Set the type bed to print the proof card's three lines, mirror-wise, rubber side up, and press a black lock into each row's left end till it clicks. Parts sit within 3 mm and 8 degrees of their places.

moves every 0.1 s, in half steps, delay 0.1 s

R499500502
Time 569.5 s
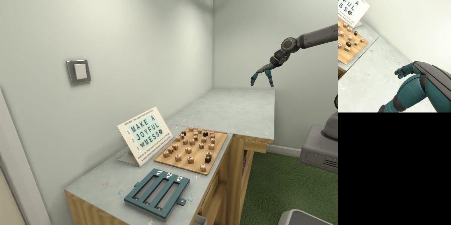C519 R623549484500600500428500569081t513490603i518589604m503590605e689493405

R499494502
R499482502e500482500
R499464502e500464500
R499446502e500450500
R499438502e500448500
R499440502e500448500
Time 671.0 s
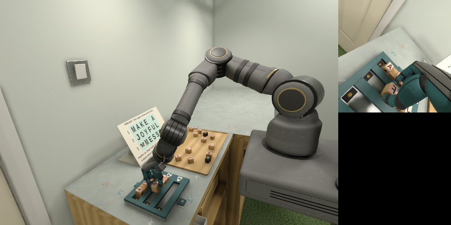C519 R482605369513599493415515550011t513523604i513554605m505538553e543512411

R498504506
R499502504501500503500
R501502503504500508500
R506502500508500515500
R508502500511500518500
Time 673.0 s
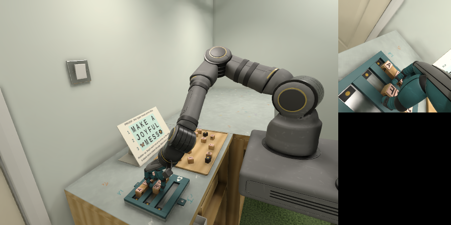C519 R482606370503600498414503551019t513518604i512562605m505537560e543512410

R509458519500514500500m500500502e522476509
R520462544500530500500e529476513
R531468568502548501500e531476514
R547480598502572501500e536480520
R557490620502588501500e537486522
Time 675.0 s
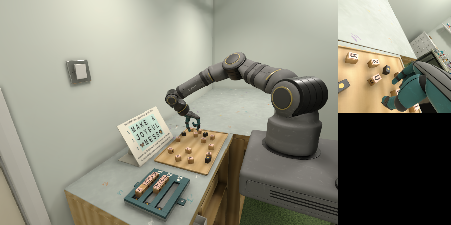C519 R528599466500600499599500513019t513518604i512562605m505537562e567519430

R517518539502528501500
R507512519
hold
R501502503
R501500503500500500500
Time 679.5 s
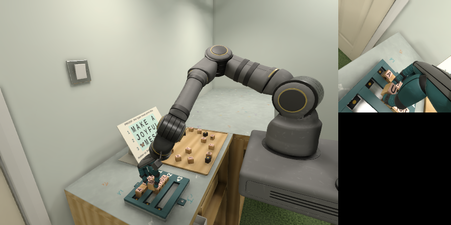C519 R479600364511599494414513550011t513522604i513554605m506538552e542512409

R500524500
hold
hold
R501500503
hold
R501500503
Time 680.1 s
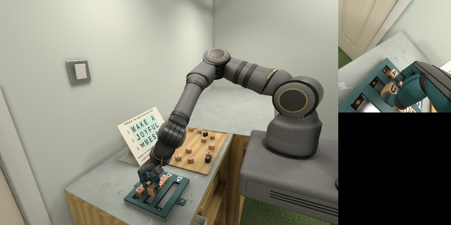C519 R479603364511599493414513550011t514523604i513555605m506538552e541513409

R501504504
R502510507499498502500
R503512509
R504512508
R500508506
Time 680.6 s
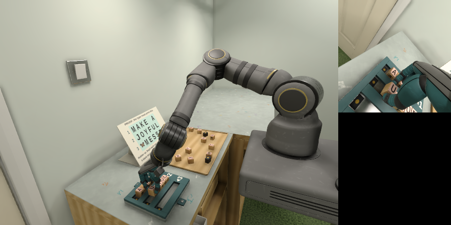C519 R480605365510599493414512549011t514523604i513555605m506538552e541514410

hold
R499502504501500504500
R501504503504500508500
R506504502508500515500e496504499
R508504500511500518500
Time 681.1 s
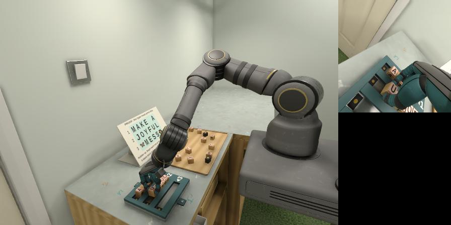C519 R480606366507600495413509549011t514523604i513555605m506538552e541514410

R508502500508500515500t500509498
R506500502t500507498i501493498
R503500503t500502500i500497500
Rt500499500i500501500
Rt500498500i500501500
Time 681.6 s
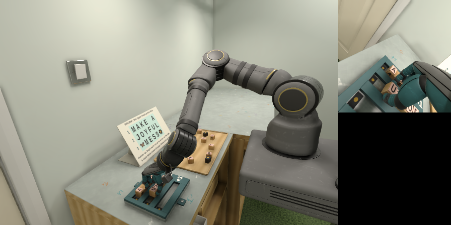C519 R480607366499600499413500549012t514522604i513556606m506538552e541514410

Rt500498500i500501500
Rt500497500i500502500
Rt500497500i500503500
Ri500504500
Rm500499504
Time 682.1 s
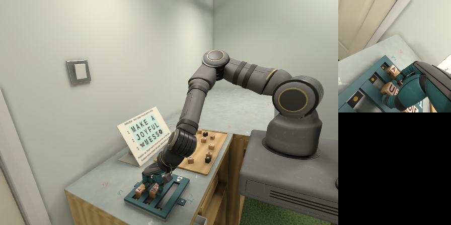C519 R481607366499600499413500549017t514519604i513559606m506538552e541514410

Rm500498506
R500498500t499499501m500499507
R500488500m500500505
R501474503500502500500t499499500m500500504
R503462505500506500500
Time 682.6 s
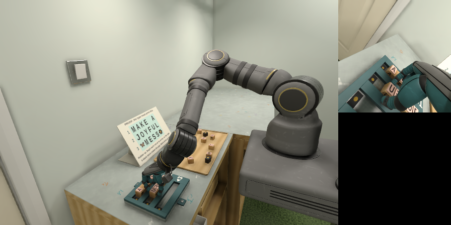C519 R481606366500600499413500549019t513517605i513561606m506536559e541514410

R505458510500514500500
R512460523500530500500
R520468536500550500500e508488500
R528480551500574500500e501500498
R533490563500592500500e494510498
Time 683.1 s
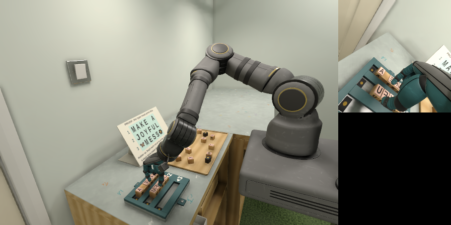C519 R482598369499600499422500562019t513517604i513561606m506536562e544509409

R537496570500602500500e490514497
R540498573503608499500e491516501
R541498576503610499500e494520506
R541500576501610498500
R539500575501610498500
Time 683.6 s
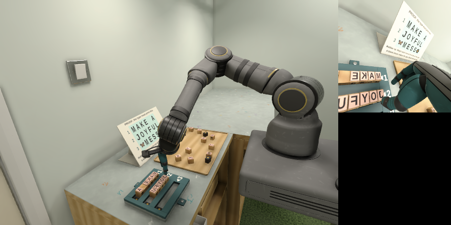C519 R490597384499600500485500599019t513517604i513561606m506536562e543512410

R539500575501610498500
R541500576501610498500e513522525
R541500576500610500500e521526534
R541500576500608500500
R539498575500608500500
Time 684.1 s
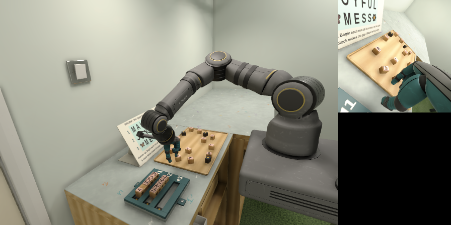C519 R500597402499600500569501572019t513517604i513561606m506536562e546517417

R539500575500608500500
R540498573500610500500
R542500574501610498500
R542502574501608498500e551520539
R539506571500602500500e553520538
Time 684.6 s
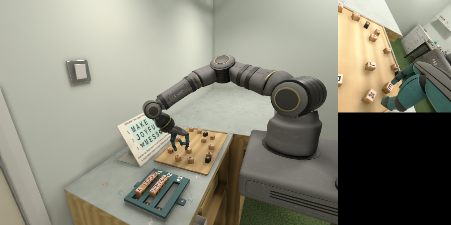C519 R508597416499600500600501506019t513517604i513561606m506536562e553520423

R535510568500596500500e554524536
R531514556500582500500
R524518545500566500500
R516520530500544500500
R511520520500528500500
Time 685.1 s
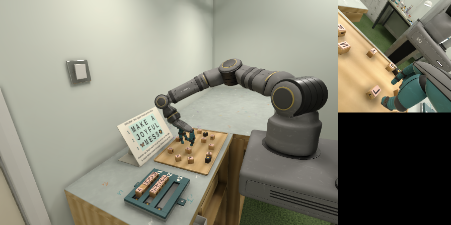C519 R515600430500600500579500438019t513517604i513561606m506536562e564525430

R505514510500514500500
hold
hold
hold
R500516500
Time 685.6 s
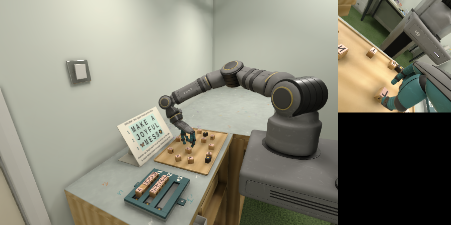C519 R516602432500600500573500431019t513517604i513561606m506536562e565526431

R500532500t500502500i500496499
R500542500t500505500i500494499
R500538500i500495500
R499524502t500504500i500496500
R499512502t500504500i500496500
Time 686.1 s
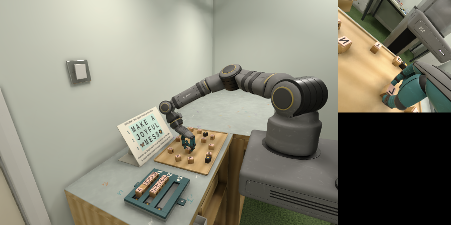C519 R516609432500600500573500432013t513521604i513556605m506536562e564529431

Rt500499500i500499500
R500500500t500503499i500496499
R500492500t501508498i501492498m500500498
R500482500t501511497i501490497m500500497
R501464498500498500500
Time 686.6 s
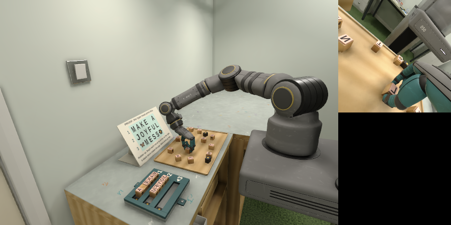C519 R516609432500600500573500432011t513522604i513555605m506536561e563530431

R499450496500494500500i501490497m500500497
R494444486499480502500m500500497
R487450475499464502500
R478462457501444503500m500500497
R469474444501426503500
